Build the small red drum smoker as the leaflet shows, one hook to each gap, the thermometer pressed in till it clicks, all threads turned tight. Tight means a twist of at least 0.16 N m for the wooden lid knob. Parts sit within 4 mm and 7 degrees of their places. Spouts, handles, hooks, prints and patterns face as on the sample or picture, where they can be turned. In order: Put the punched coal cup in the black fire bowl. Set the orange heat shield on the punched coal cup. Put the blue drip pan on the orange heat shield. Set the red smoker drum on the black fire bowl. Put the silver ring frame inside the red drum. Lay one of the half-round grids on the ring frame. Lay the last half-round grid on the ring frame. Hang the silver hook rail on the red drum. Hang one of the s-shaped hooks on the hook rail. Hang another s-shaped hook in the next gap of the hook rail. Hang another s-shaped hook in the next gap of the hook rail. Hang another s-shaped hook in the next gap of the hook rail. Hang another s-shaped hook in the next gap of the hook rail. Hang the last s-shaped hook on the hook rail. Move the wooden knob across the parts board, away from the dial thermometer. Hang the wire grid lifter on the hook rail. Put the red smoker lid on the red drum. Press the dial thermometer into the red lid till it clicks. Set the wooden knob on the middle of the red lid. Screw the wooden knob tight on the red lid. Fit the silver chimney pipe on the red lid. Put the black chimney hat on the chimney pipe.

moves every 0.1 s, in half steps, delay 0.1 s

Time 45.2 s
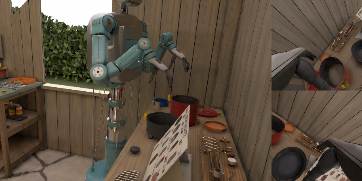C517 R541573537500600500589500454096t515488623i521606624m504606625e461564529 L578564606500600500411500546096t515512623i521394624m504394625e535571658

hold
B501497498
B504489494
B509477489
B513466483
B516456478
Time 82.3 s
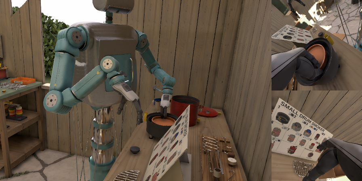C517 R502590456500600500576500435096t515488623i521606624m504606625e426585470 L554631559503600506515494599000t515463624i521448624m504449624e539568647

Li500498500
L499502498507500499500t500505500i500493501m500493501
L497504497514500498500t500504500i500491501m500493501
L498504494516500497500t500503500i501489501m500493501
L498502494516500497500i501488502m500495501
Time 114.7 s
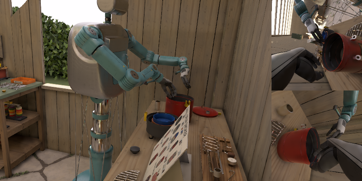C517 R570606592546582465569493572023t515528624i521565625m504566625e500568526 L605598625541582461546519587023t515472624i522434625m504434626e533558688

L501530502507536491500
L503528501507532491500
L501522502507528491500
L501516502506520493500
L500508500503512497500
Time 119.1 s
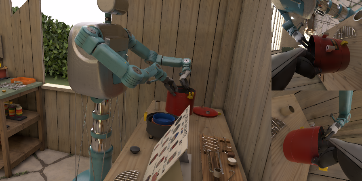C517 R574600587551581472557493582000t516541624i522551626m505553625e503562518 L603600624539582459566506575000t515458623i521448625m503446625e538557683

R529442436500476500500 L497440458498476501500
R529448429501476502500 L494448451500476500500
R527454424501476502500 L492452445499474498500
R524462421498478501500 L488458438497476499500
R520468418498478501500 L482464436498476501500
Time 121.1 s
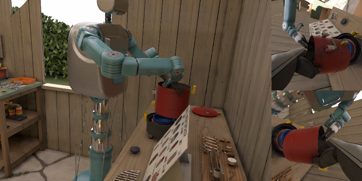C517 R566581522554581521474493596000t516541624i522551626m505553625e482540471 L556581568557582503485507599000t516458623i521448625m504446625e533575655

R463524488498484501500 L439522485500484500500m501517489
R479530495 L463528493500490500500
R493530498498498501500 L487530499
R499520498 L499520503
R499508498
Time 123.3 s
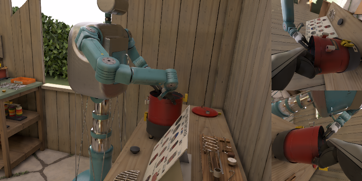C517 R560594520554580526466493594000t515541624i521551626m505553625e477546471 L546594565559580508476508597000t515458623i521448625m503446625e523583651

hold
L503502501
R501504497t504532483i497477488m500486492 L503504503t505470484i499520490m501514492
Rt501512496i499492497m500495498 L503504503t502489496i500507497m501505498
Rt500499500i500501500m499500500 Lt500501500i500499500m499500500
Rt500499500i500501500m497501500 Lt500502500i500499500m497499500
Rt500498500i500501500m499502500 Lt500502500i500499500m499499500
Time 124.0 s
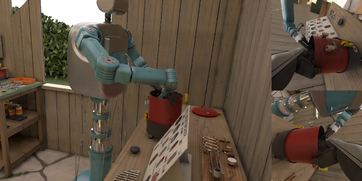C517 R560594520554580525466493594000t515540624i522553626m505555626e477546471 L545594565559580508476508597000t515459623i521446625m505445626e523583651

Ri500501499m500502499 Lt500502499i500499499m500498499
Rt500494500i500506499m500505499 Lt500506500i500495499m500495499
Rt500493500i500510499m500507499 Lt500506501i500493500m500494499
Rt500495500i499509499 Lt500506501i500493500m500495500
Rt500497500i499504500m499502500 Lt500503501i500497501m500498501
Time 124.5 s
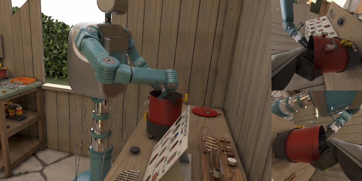C517 R560594520554580525466494594012t515534624i522561625m505561625e477546471 L546595566559580508476508597011t515465623i521440625m504439625e523583651

hold
Ri500498500
Lm500501500
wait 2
R500482500 L500482500
R500462500t500498500i500502500m500502500 L500462500t500503500i500498500m500498500
R500446500 L501442497
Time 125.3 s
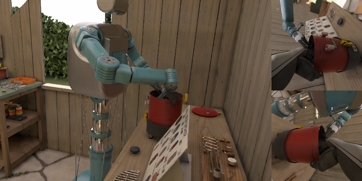C517 R560593520554580525466494594014t515532624i521562625m504562625e477546470 L546594566559580508476507597014t515468624i521438625m504438625e524583651

R501440502 L503430497t500503500i500497500m500497500
R501446502 L519420493t500508500i500492500m500492500
R500460500 L536416487t500512500i500488500m500487500
L551418481t500517500i500484500m500483500e553454452
R500494500 L555422477t500514500i500486500m500486500e566436465
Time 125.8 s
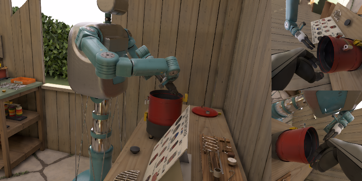C517 R560580520554580525466494594018t515530624i521564625m504564625e477540468 L550575564559580508476508597030t515475624i521431625m504430625e531578640

L556426479e566430475
L551434481e558430485
L537450486e539448490
L526466490
L513482495
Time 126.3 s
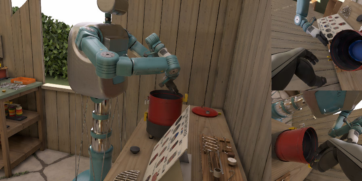C517 R560579520554580525466494594018t515530624i521564625m504564625e477540468 L563557559559580509476507597058t515489624i521417625m504417625e546562633

R500500500
hold
hold
B502498496
B506493486
B511486473
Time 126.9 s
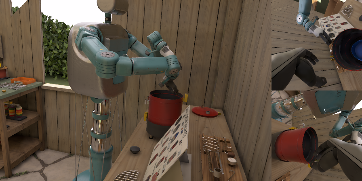C517 R560579520554580524467494594018t515530624i521564625m504564625e477540468 L565555558559580508477508597058t515489624i521417625m504417625e547560632

B516479459
B521473447
B524468437
B526465431
B527463429
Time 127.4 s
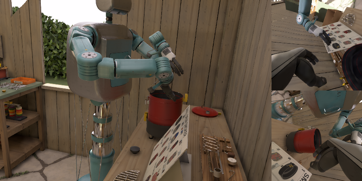C517 R552579493557580516480494598018t515530624i521564625m504564625e460540451 L562555530560580499491508599058t515489624i521417625m504417625e556560601

B527463430
B525465433
B523469439
B519474449
B515481460
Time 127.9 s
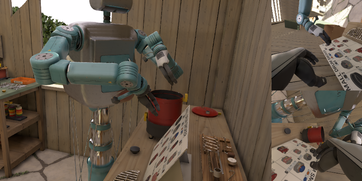C517 R525579443560580500509494599018t515530624i521564625m504564625e428540431 L545555475557580483519507598058t515489624i521417625m504417625e560560551

B510488474
B505494488
B504497492
B510496483
B519493468
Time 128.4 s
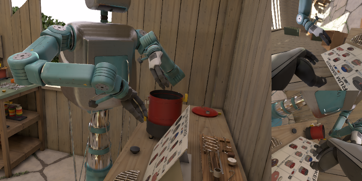C517 R513579429559580494518494598018t515530624i521564625m504564625e416540426 L537555460555580477528507596058t515489624i521417625m504417625e559560533

B528488454
B535484443
B539482435
B541481431
B542480429
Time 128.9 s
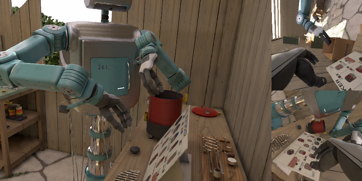C517 R496579405557580483536494593018t515530624i521564625m504564625e399540419 L524555431550580468545508589058t515489624i521417625m504417625e559560499

B541480430
B538482435
B533485443
B527488454
B520491467
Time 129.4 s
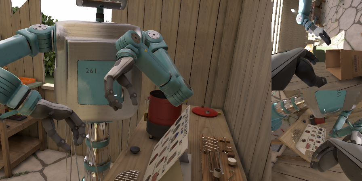C517 R463579376551580470558494581018t515530624i521564625m504564625e374540415 L497555394541580456566507574058t515489624i521417625m504417625e548560451

B511495481
hold
hold
hold
hold
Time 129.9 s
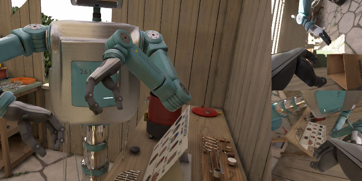C517 R454579371549580466564494577018t515530624i521564625m504564625e367540415 L489555386537580453571507570058t515489624i521417625m504417625e544560439

hold
hold
hold
hold
hold
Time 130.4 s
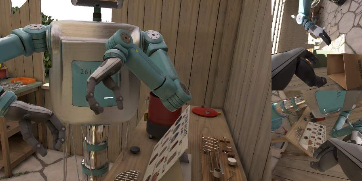C517 R454579371549580466563494577018t515530624i521564625m504564625e367540415 L489555386537580453571508570058t515489624i521417625m504417625e544560440

hold
L502502498500498500500
L513508496502494500500e514494501
L528516493506488503500e530484501
L547524488509480506500e546476504
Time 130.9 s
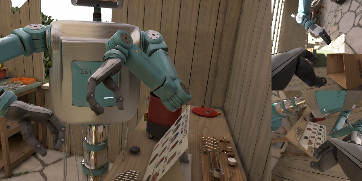C517 R454579371549580466564494577018t515530624i521564625m504564625e367540415 L490556386538580454570507571058t515489624i521417625m504417625e545560440

L566534485513470506500e560466507
L588538483515460509500e573456513
L611538483516448513500e582448521
L632536487513438517500e588440532
L652532493511430518500e592436543
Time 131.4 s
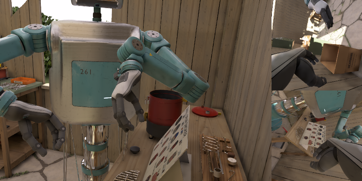C517 R454579371549580466564494577018t515530624i521564625m504564625e367540415 L510565383543587477544502590058t515489624i521417625m504417625e561550443

L668524504508420522500e590432555
L676516515504414525500e582432564
L678508526497410526500e576434575
L674502537493408527500e565442579
L662496547489410526500e554452583
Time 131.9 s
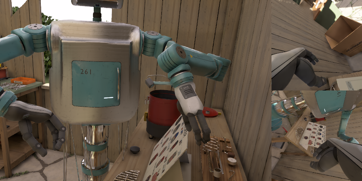C517 R454579371549580466564494577018t515530624i521564625m504564625e367540415 L553571386528596509473499596058t515489624i521417625m504417625e584533458

L645494552488416524500e543458579
L625494553486424522500e533464575
L603496551487434518500e523474563
L578494542490448512500e515482550
L551496532492466509500e510492536
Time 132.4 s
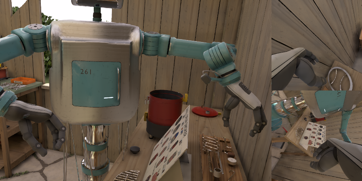C517 R454579371549580466564494577018t515530624i521564625m504564625e367540415 L588570400498600507416494553058t515489624i521417625m504417625e595522478

L527500517497482506500e505498519
Le501498504
hold
hold
hold
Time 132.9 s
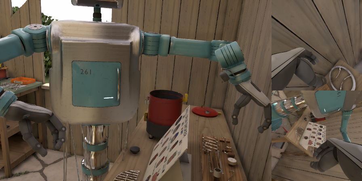C517 R454579371549580466563494577018t515530624i521564625m504564625e367540415 L595570404492600503408492539058t515489624i521417625m504417625e596521483

L500524502500498500500
L502552502500494500500
L504580503500492500500
L504598501500490500500
L502608502498490500500
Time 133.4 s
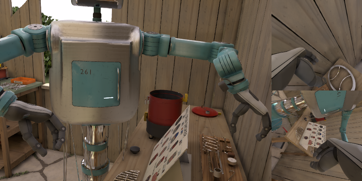C517 R454579371549580466564494577018t515530624i521564625m504564625e367540415 L596579404492600503407492535058t515489624i521417625m504417625e596524482

L504612503498490498500
L504612503500490498500e489532480
L504612503500490500500e487534473
L504610503498488500500e483540472
L503610505498488500500e479546472
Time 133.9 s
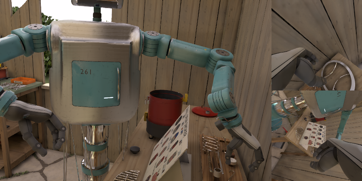C517 R454579371549580466564494577018t515530624i521564625m504564625e367540415 L597609405493600502404492527058t515489624i521417625m504417625e593533477

L503606505500490500500
L502600502500492500500
L502576502500494500500
L502552502498494500500
L500524500
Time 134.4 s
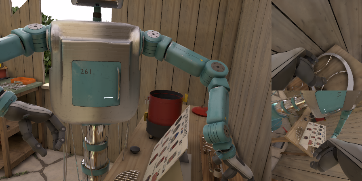C517 R454579371549580466564494577018t515530624i521564625m504564625e367540415 L597635406492600502402492518058t515489624i521417625m504417625e587545470

L500508500
hold
hold
hold
L498516500
L496534497502502498500
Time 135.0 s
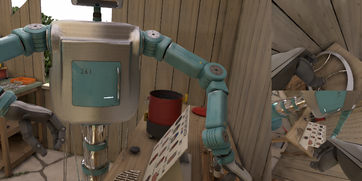C517 R454579371549580466564494577018t515530624i521564625m504564625e367540415 L597638406492600501402492517058t515489624i521417625m504417625e586547469

L496540497
L498534498
L500530500
L500526500t500496500i500503500m500503500
L500516500t500490500i500508500m500509500
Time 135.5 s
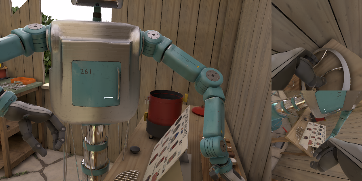C517 R454579371549580466564494577018t515530624i521564625m504564625e367540415 L597647405493600502402493517058t515489624i521417625m504417625e582552466

L498508500t501498500i500501500m500502500
L500502500t501496500i500502500m500501500
Li500502500m500502500
Lt500496500i500508500m500505500
Lt500496500i500505500m500505500
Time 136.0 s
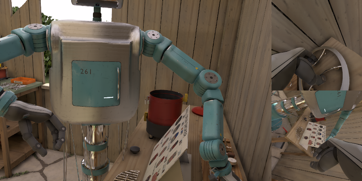C517 R454579371549580466564494577018t515530624i521564625m504564625e367540415 L597649405493600502402493517047t515483624i521421625m504421625e580554466

Lt500496500i500505500m500505500
Lt500501500i500501500m500505500
Lt500499500i500502500m500501500
Lt500498500i500503500
Lt500496500m500499500
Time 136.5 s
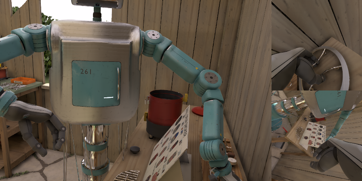C517 R454579371549580466564494577018t515530624i521564625m504564625e367540415 L597649405493600502402493517040t515482624i521427626m504428626e580554466

Lt500496500
Lt500496499i500504499m500501499
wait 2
L500478502t500496500e514480502
L500454502500504500500
L501428508500512500500
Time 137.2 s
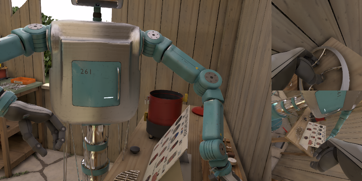C517 R454579371549580466564494577018t515530624i521564625m504564625e367540415 L597648405493600502402493517038t515481624i521428625m504428625e581552466

L501410516500520502500
L504400523500526502500
L503400527500528500500
L503402531502528500500
L502402533502526500500
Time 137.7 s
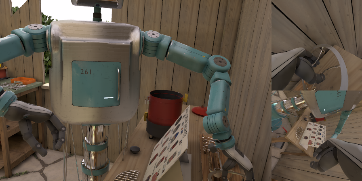C517 R454579371549580466563494577018t515530624i521564625m504564625e367540415 L597625410493600502407493535037t515480624i521429625m504428625e593538479

L504400533500526500500
L504402535500528500500
L504404535502528502500
L504404535502528502500
L504402535500528500500
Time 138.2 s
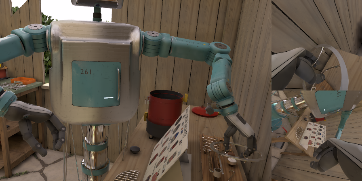C517 R454579371549580466563494577018t515530624i521564625m504564625e367540415 L598599419494600505418493557037t515480624i521429625m504428625e598525499

L503404537500526500500
L503410537502524500500
L502418533502524500500e490484557
L502436525500520502500e490494543
L503458517500512502500
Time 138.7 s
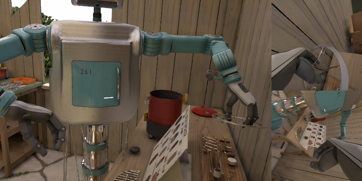C517 R454579371549580466563494577018t515530624i521564625m504564625e367540415 L599577428496600506432493573037t515480624i521429625m504428625e596517516

L502480511502506500500
hold
L500498500500500500500
hold
hold
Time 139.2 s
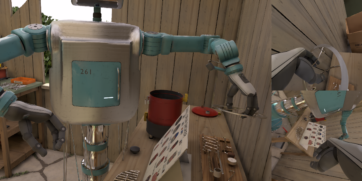C517 R454579371549580466564494577018t515530624i521564625m504564625e367540415 L599569431496600507439492579037t515480624i521429625m504428625e595516520

B499499503
B495495511
L498500500 B491488524
B486482536
B482477547
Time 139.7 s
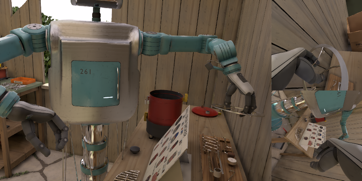C517 R456579372550581468561494579018t515530624i521564625m504564625e367540413 L599570437495600506436492576037t515480624i521429625m504428625e591516527

B479472556
B477468564
B475465570
B474463574
B474462575
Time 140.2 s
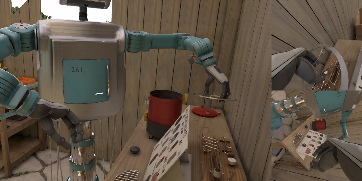C517 R465579380555580478544494590018t515530624i521564625m504564625e370540402 L592570472494600505422492562037t515480624i521429625m504428625e564516562

B474463574
B474464572
B476467567
B478470561
B481475552
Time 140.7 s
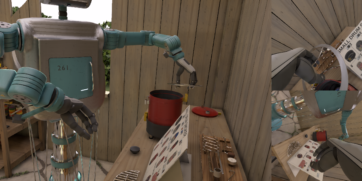C517 R474579396559580496515494599018t515530624i521564625m504564625e377540389 L568570523493600503407492536037t515480624i521429625m504428625e518516597

B485480542
B489485531
B493491519
hold
hold
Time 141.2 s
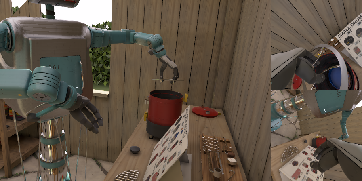C517 R477579404559580505500494600018t515530624i521564625m504564625e382540384 L551569543493600502403492522037t515480624i521429625m504428625e492516610

L503504500 B500500500
L502514496
L499528493
L501544492
L502552490500502500500
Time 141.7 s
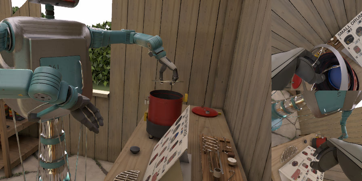C517 R477579405559580505500494600018t515530624i521564625m504564625e382540384 L552573543493600502403492521037t515480624i521429625m504428625e492517609

L502544493
L499530496
L500514497
hold
hold
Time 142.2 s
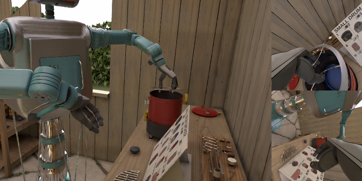C517 R477579405559580505500494600018t515530624i521564625m504564625e382540384 L552582541492600502403492522037t515480624i521429625m504428625e494517608

hold
hold
hold
L500500500498500501500
hold
L500500500500500500500
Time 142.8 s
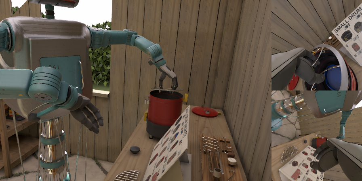C517 R478579405559580505500494600018t515530624i521564625m504564625e382540384 L552583541492600502403492522037t515480624i521429625m504428625e494517608

hold
hold
L500500500506500500500
L501502502511498501500
L501506502515498503500
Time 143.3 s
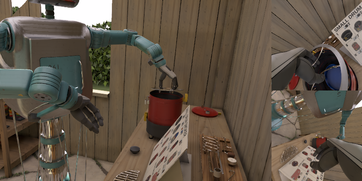C517 R478579405559580505500494600018t515530624i521564625m504564625e382540384 L552583541492600504403491522037t515480624i521429625m504428625e495517607

L501508502518498503500
L501510502518496503500
L501512502517496501500
L501514502511498501500
L498518501507500502500
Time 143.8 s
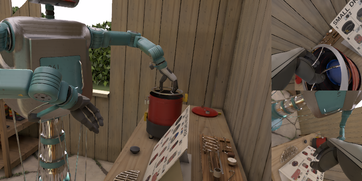C517 R478579405559580505500494600018t515530624i521564625m504564625e382540384 L552585542490598519403486518037t515480624i521429625m504428625e500519603

L498520501
L500518500
hold
L500502500
hold
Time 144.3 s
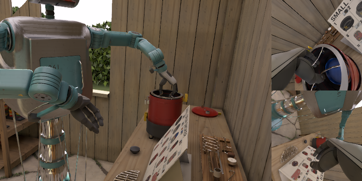C517 R478579405559580505500494600018t515530624i521564625m504564625e382540384 L552589543489597521403485517037t515480624i521429625m504428625e502520601

hold
hold
L500510500502500499500
L500522500
L500532500
L500536500
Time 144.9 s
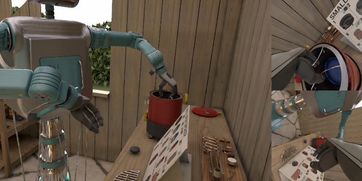C517 R478579405559580505500494600018t515530624i521564625m504564625e382540384 L552593543489597521403485517037t515480624i521429625m504428625e502521601

L500540500
L500540500
L500532500
L499522498
L500516500
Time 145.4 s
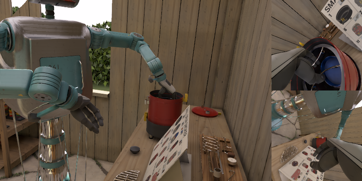C517 R478579405559580505500494600018t515530624i521564625m504564625e382540384 L552602543489597521403485517037t515480624i521429625m504428625e504523599

L500512500
L500506500
hold
Lt501496499m500501500
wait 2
L500502500t500499500i500501500
Lt500501500i500501500m500499500
Li500499500m500498500
Lt500502500i500498500m500497500
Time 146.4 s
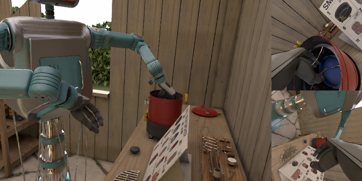C517 R478579405559580505500494600018t515530624i521564625m504564625e382540384 L552605543489597521403486517035t515479624i521429625m504429625e505524598

Lt500503500i500497500m500497500
Lt500503500i500497500m500497500
Lt500508500i500491500m500491500
Lt500508500i500491500
hold
